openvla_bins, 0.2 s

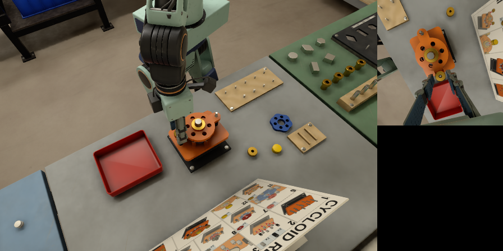R -29 14 639, 4 54 84, 40 76 -51, 38. Base. Camera 682, -4 -53 -85

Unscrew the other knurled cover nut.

128 127 128 131 170 195 70 128 128 128
